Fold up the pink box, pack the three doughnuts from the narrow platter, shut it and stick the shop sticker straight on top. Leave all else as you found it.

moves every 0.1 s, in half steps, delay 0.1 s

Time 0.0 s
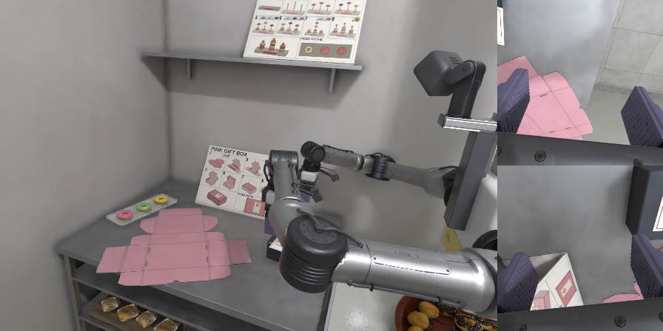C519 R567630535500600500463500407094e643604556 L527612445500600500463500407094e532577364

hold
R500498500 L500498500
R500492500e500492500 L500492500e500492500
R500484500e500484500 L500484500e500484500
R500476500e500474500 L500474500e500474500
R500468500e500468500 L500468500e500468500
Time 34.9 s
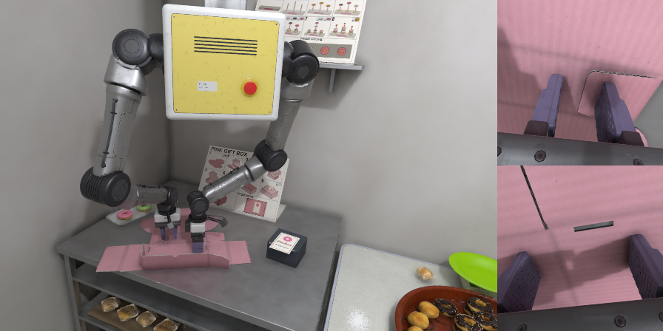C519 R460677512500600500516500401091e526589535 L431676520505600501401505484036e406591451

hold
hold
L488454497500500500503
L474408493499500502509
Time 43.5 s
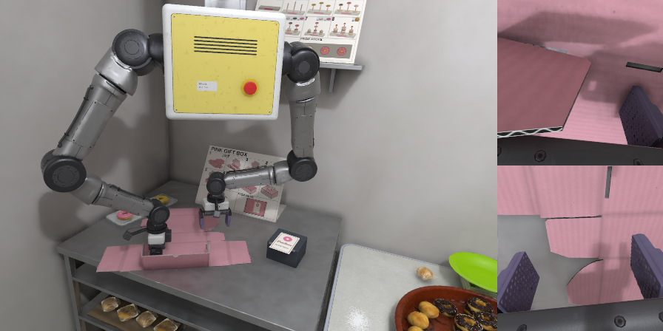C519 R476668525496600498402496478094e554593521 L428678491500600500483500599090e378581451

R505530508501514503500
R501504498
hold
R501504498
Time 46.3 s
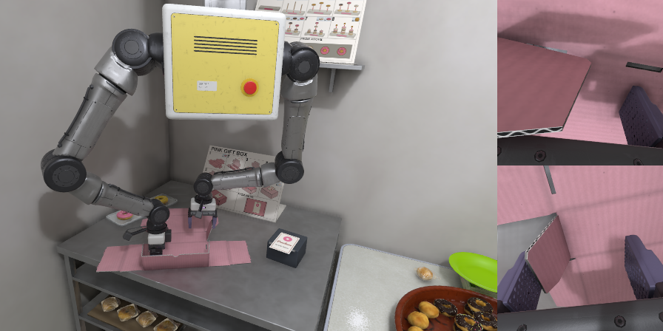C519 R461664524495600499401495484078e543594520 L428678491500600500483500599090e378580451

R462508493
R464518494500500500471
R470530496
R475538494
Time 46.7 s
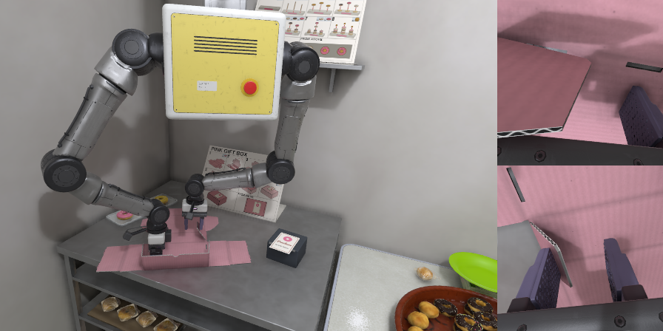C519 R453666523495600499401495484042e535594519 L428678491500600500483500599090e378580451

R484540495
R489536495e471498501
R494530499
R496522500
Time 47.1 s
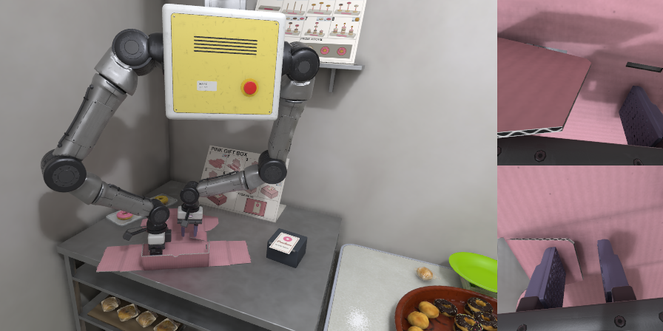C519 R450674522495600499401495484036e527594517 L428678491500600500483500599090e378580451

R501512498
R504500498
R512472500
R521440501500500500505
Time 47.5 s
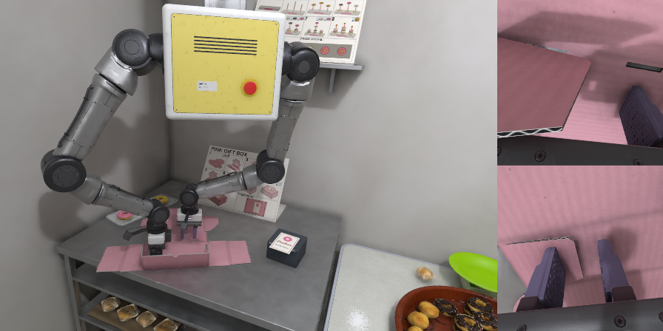C519 R450674522495600499401495484036e527594518 L428678491500600500483500599090e378581451

R526422504
R525420501498500499509
R540424496500500493500e548498513
R555434491502500489500e549498511
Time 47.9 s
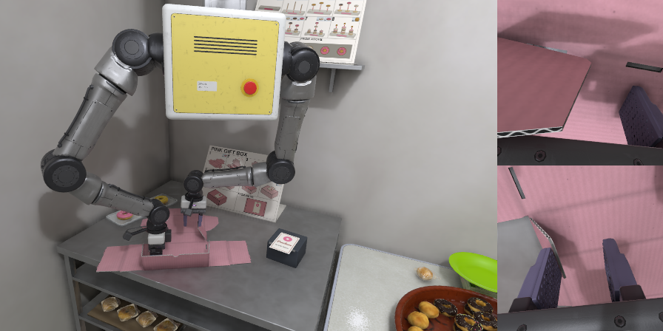C519 R454660523495600499401495484045e535594519 L428678491500600500483500599090e378580451

R545462492e535498507
R520486494500500496500
hold
hold
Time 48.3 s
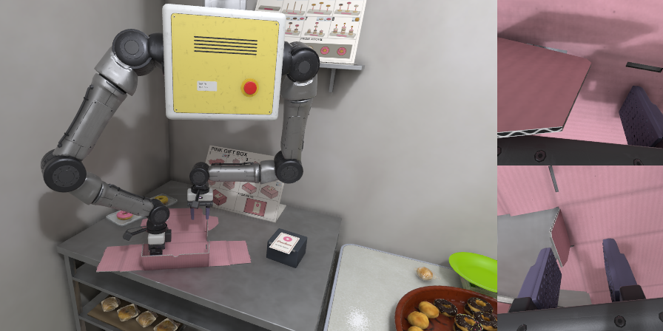C519 R461653522500600500401500484045e542594521 L428678491500600500483500599090e378580451

hold
hold
R506500501500472500508 L500496496
R511502505500446500516 L505480496
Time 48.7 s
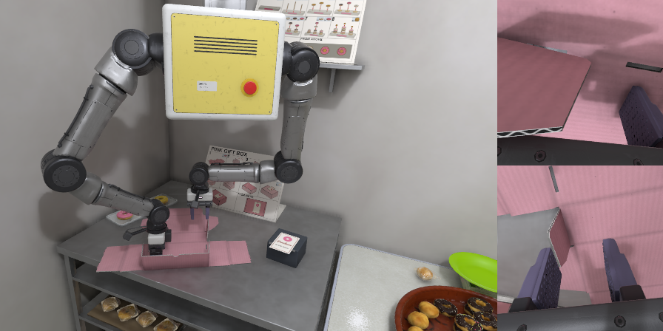C519 R461653522500600500402500483045e542594521 L428678491500600500483500599090e378580451

R514502508500432500500 L530476504
R512500507500432500523 L555486513
R514500508500430500500e503480553 L576498518
R512502507500430500522e502478555 L571504518
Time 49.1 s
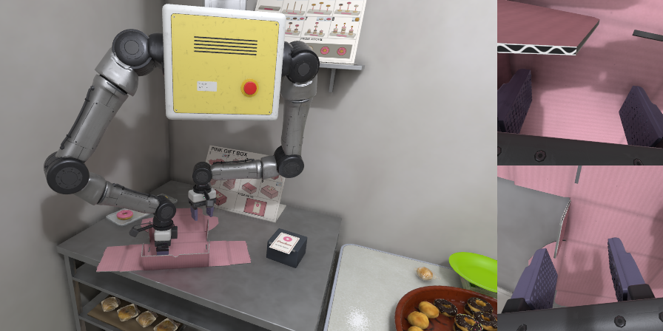C519 R463653523500600500420500439058e543592529 L435674492500600500484500599090e380582450

R511502509500432500500e499478551 L542508512
R510502506498432499512e500478547 L512514503
R513502506498432499500e498478546 L496518495
R510502506500432500511 L495518497
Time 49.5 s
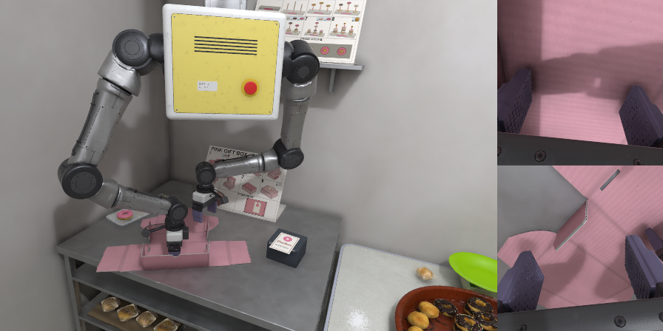C519 R466653525500600500464500407084e543586542 L442677493499600500484500599090e388586452

R514502508500432500500 L498518496
R510506506500434500500 L498516496
R510530506500446500500 L498518496
R506556501500464500500
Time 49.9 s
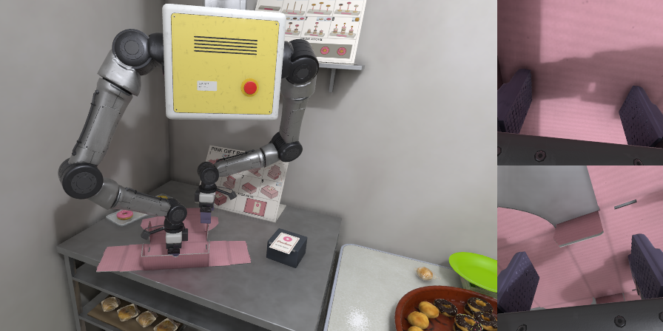C519 R468654526500600500505500400094e543583548 L442678493500600500484500599090e388586452

R504578500500482500500
R503580499e476514478
R501554498
hold
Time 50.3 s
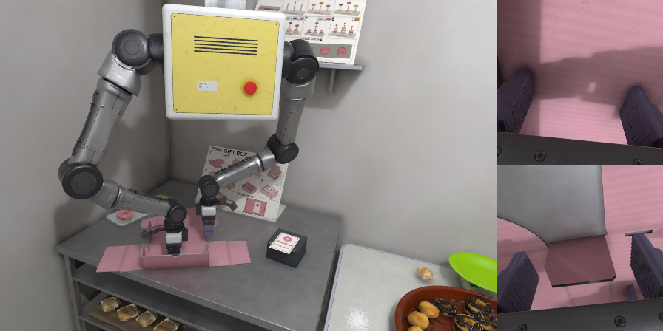C519 R469669526500600500517500401094e539584546 L442678493500600500484500599090e388586452

R501502498
hold
R503500499
R504498490
R504498482
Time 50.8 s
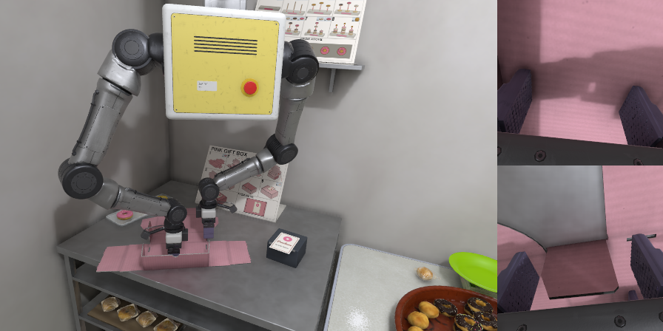C519 R468670526500600500517500401094e538584545 L442678493500600500484500599090e388586452

R505492477
R504484482
R505478480
R506474471
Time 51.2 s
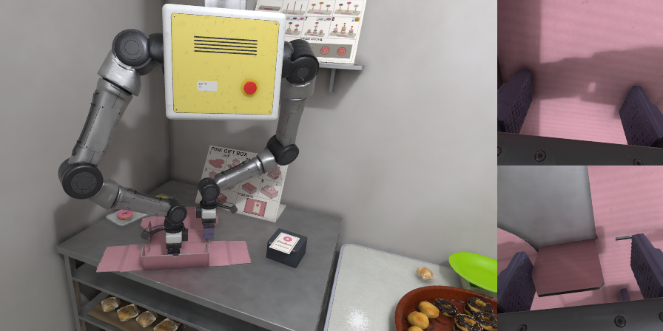C519 R469668523500600501517501401094e539585544 L442678493500600500484500599090e388586452

R508470456
R509468442494500499500
R513470428485500498500
R514476424479500496500
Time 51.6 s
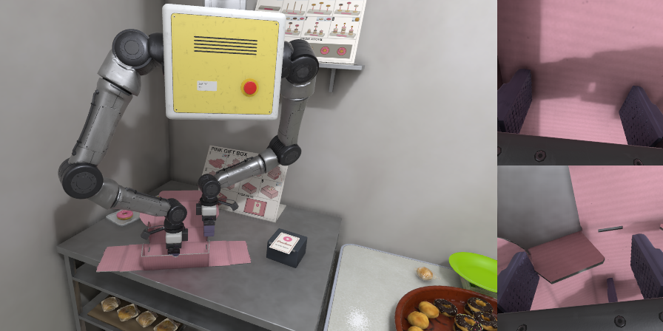C519 R470662517499600501516501401094e541585543 L442678493500600500484500599090e388586452

R515490422479500496500e503510483
R514504427484498495494
R515514437497498498500
R513518452506500501480
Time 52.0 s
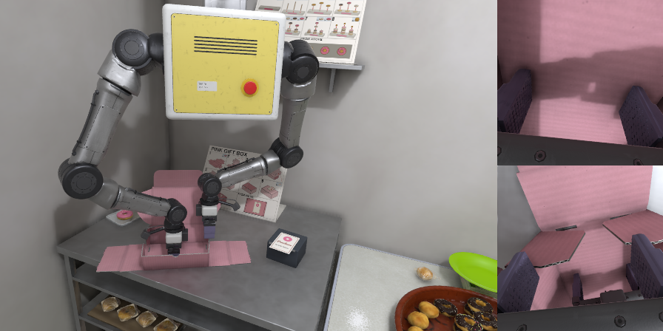C519 R472658504501600491516491402094e542587540 L442678493500600500484500599090e388586452

R507516474509500501500
R500514493507500500486
R497518501
R498518499506500501494 L498510496
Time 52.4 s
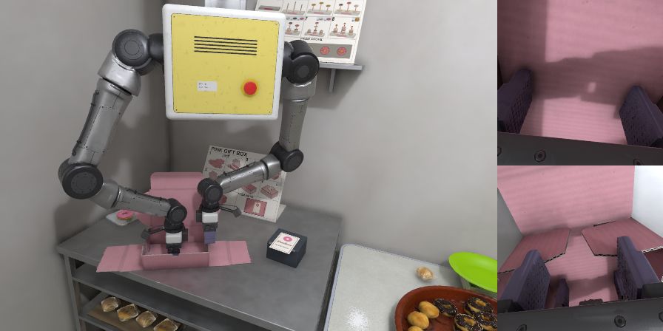C519 R473660498500600497517497401066e542589536 L442678493500600500484500599090e388586452

R498520499507500500500 L497466498
R498518499507500500500 L497414498
R498518496 L486378496500492500500
L471382494500480500495
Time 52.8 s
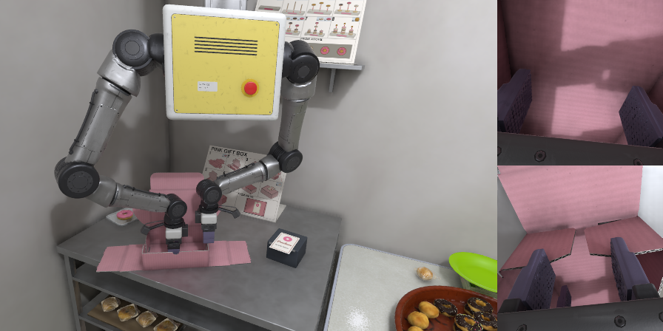C519 R472660499499600501516501401058e540590535 L442667493500600500483500599090e382582449

L442424491500458500500
L418466485500440500491
L401492482500430500500
L399498481500428500496
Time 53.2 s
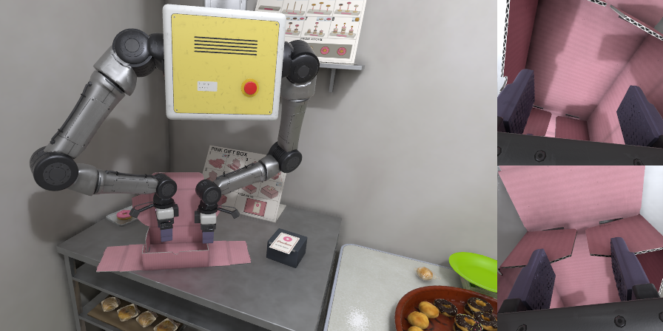C519 R471660499499600501516501401058e540590535 L432654492500600500458500591081e375575443

L399498481500428500500
L400498479500428500493
L401500482500428500500
L403504483500428500500
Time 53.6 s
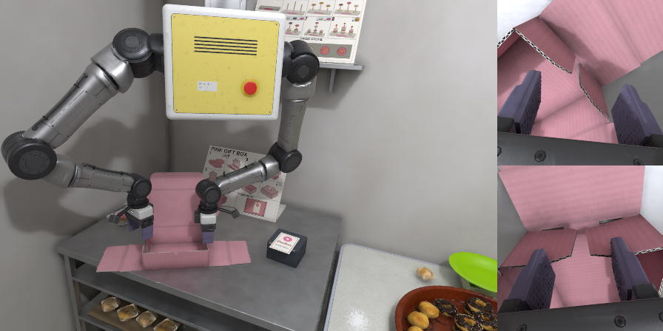C519 R471660499499600501516501401058e540589535 L411653488500600500419500559070e367564434

L411524485498428499500
L420548489499430495500
L438584497499434490500
L453602500500442488500
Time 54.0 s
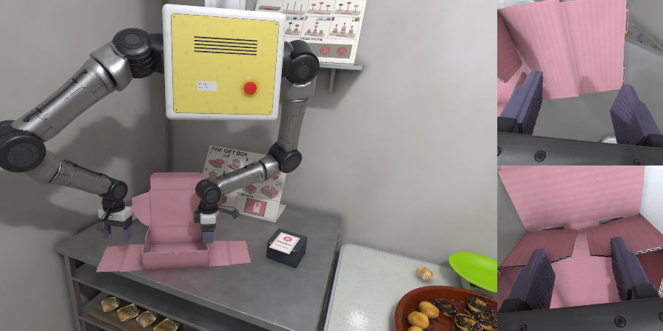C519 R471660499499600501516501401058e540589535 L391660485503600500400503505070e367560430

L477574503500464493500
L491528499
L498502499500498500500
hold
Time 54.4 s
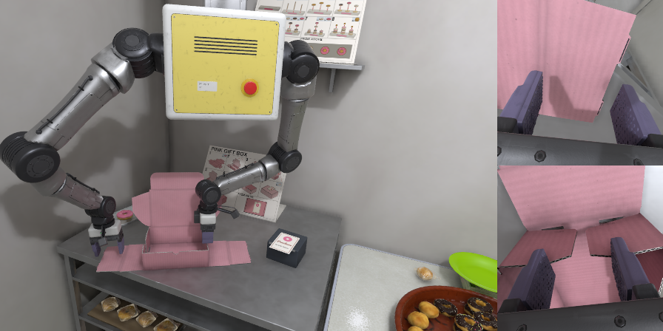C519 R471660499499600501516501401058e540589535 L386672486508600501402508484070e370565432

hold
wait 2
L502500497
L503500495
hold
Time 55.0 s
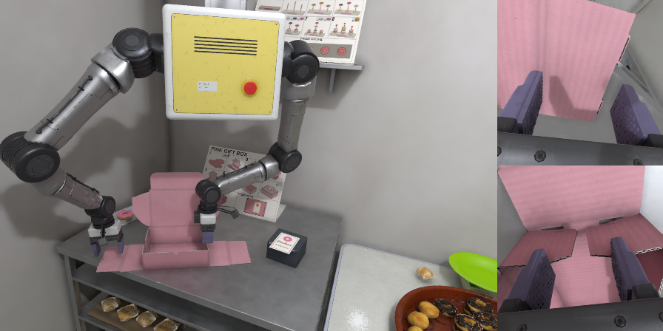C519 R471660499499600501516502401058e540590535 L386672486508600501402508483070e371565431

hold
hold
R508518495501500498492 L502524497
R507518493 L502544497
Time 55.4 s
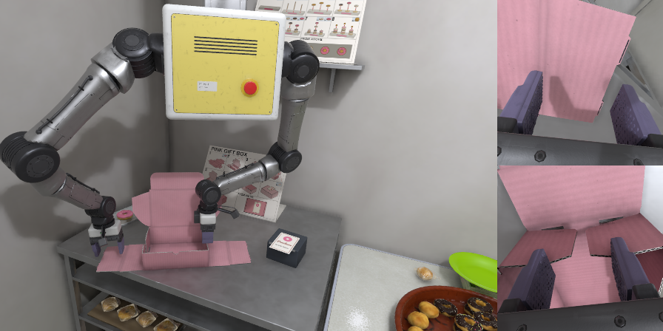C519 R471660499499600501516502401058e540590535 L387672485508600501402508484070e371565431

L508538498
L511514497
L517504499
L520500498
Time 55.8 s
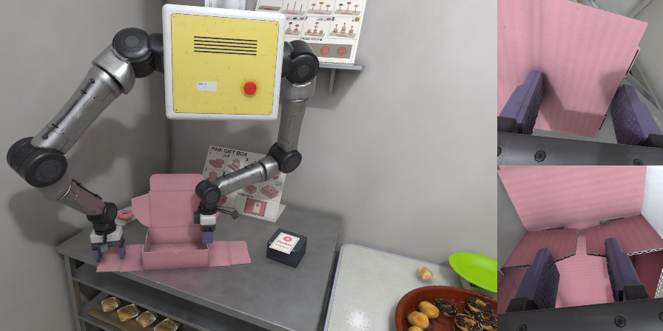C519 R471661499499600502516502401049e540590534 L388678486507600501402507484071e374569433

L517486499
L513466498
L512448500
L518438502
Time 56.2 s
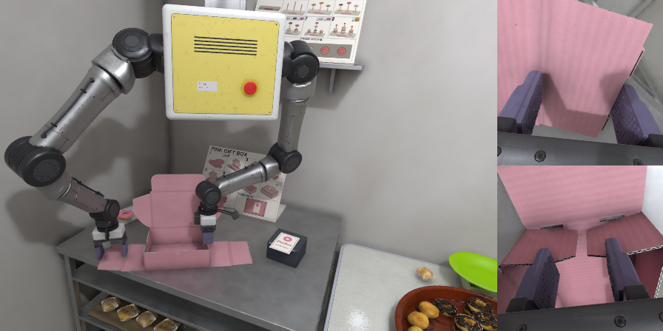C519 R471661498499600502516502401049e540590534 L390672486507600501402507484071e373566431

R505512499 L530432504
L542428504
L554432507
L560440509
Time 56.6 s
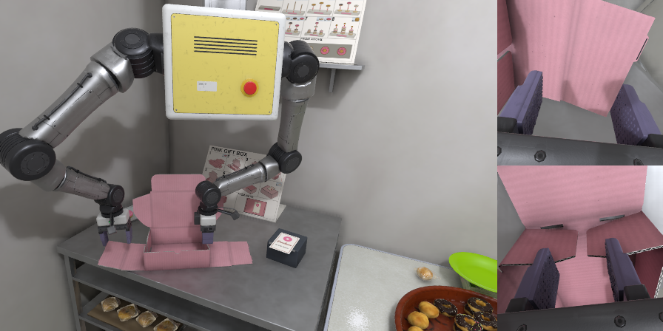C519 R471661498499600502516502401049e540590534 L396659487507600501402507484070e371562427

L560450509
L548462506500500500489
L484484495500500504500
L411504485499500509476
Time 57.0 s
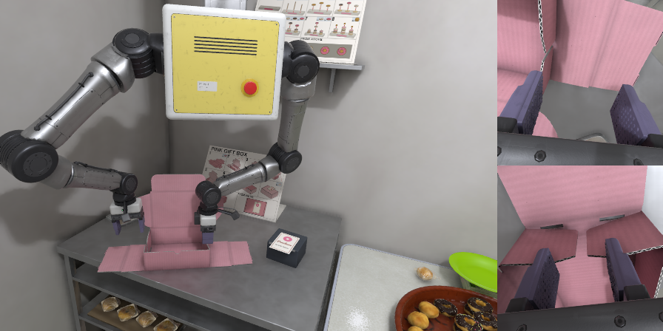C519 R471661498499600502516502401049e540590534 L406650488507600501402507483070e374562424

L372516480498500511500
L380518481499500509476
L411520485499500506500
L435526488498500503482
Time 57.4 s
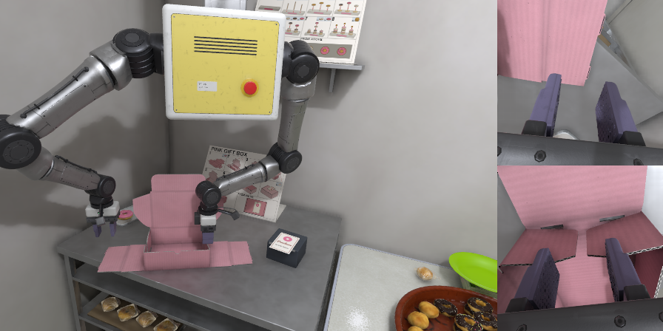C519 R471661498499600502516502401049e540590534 L381654484500600500401500483032e363553426

L458554493
L471574494
L488558497
hold
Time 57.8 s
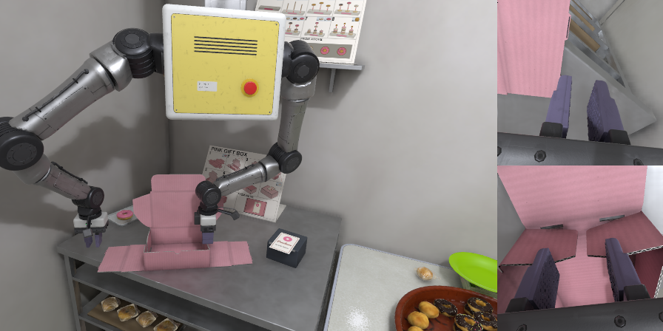C519 R471661498499600502516502401049e540590534 L374664483500600499401500483020e364556429

L498502499
hold
L501494498500500500504
L505460499
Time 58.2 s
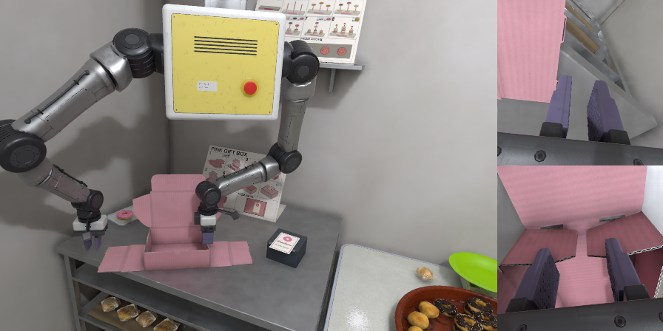C519 R471661498499600502516502401049e540590534 L374665483500600500401500483020e364558430

L510432499501500498517
L518452502502500497500
L528498503500500496517
L536524506501500494500
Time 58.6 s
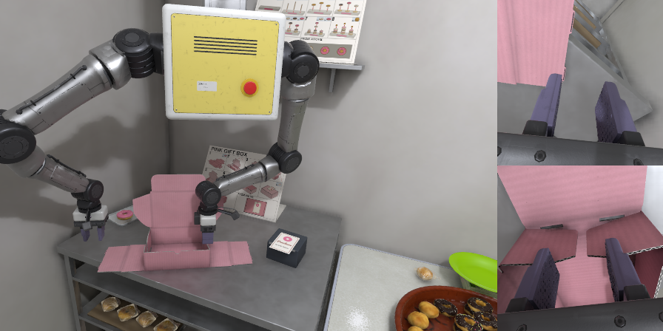C519 R471661498499600502516502401049e540590534 L376656483501600500401501484042e361552427

L536528506501502494517
L534528502501502494500
L533532504500500496512
L529550502500500496500
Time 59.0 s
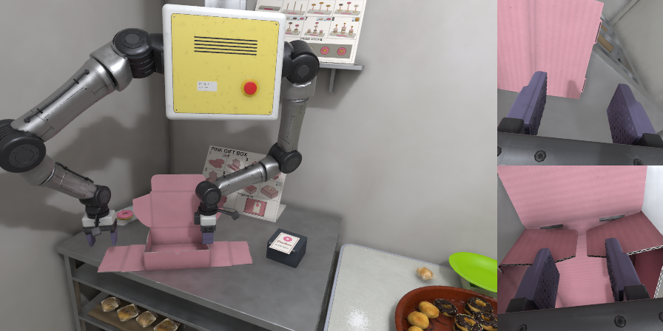C519 R471661498499600502516502401049e540590534 L384663484506600501401506484071e367559428

L527568502500500496500
L518572502
L511560502
L509534501
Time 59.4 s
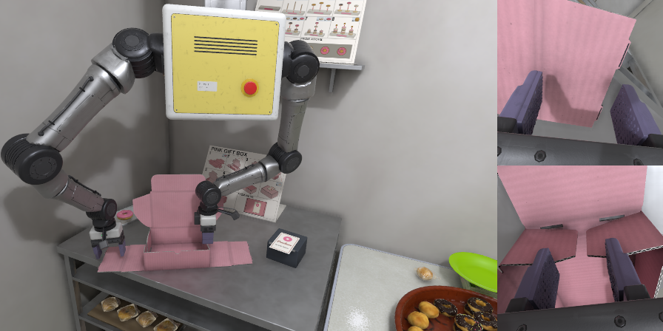C519 R471661498499600502516502401049e540590534 L388675485508600501402508484071e372566431

L514512499
L519504500
L521502501
L518492502
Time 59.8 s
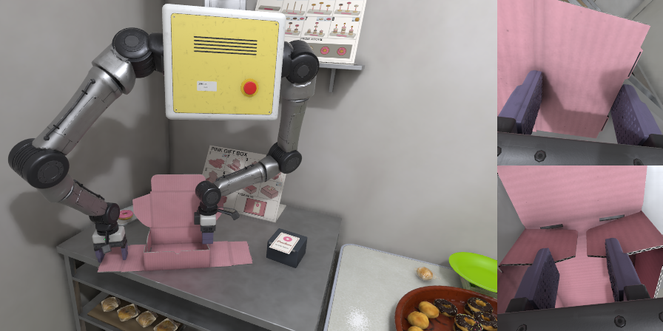C519 R471661498499600502516502401049e540590534 L390678485506600501401506484072e375570433

L516480500
L513466501
L515458502
L524456503
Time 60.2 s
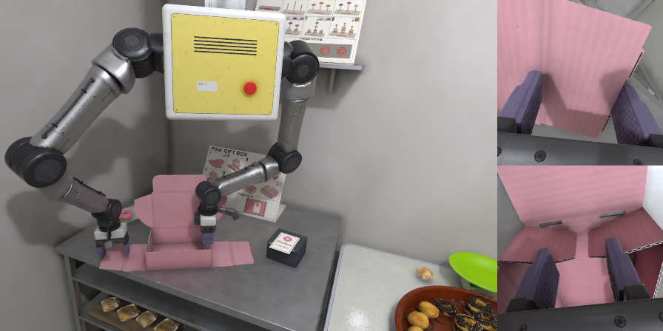C519 R471661498499600502516502401049e540590534 L391673485507600501401507484072e375568431

L533456504
L542460504
L545464507
L550470507
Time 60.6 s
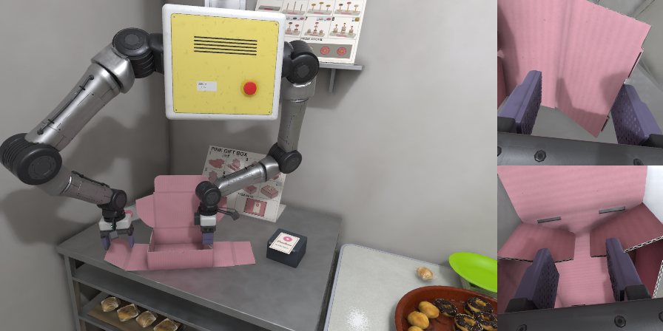C519 R471661498499600502516502401050e540590534 L398663486506600501401507484072e375565427

L541474506501500498486
L485468498499500502500
L425460489498500508473
L391462483498500511500
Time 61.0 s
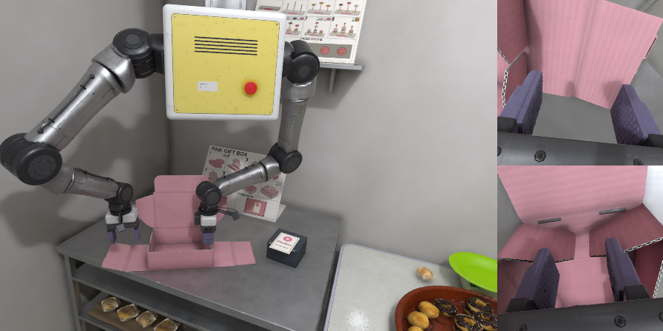C519 R472661498499600502516502401049e540590534 L399658487505600501401505484070e375564425

L403476486499500509465
L427498488
L446518493501500503472
L462550493
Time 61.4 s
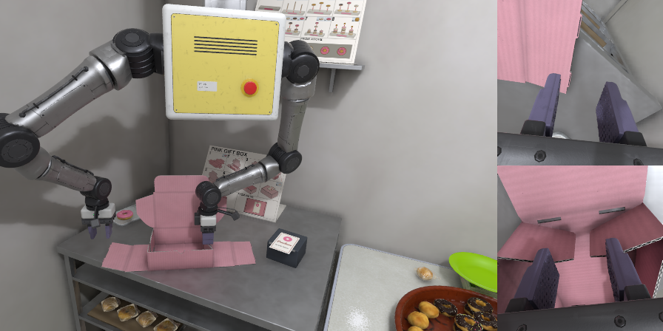C519 R471661498499600502516502401050e540590534 L379655483500600500401500484030e363553426

L474572496
L487556499
L497522498
L498502499
